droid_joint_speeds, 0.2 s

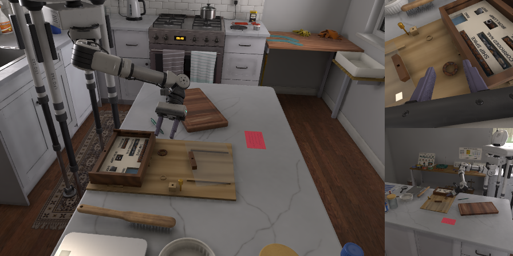R joints 31 103 -109 98 -123 102 127, 838 -31 991, 40 -71 -58, -87 -48 -1, 49. Torso joints 687. Base. Camera 1512 -570 1570, -59 60 -54, 70 71 3

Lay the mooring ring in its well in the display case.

[-0.01, -0.03, -0.02, -0.12, 0.00, -0.01, -0.03, 0.55, 0.000, 0.000, 0.000, 0.00]
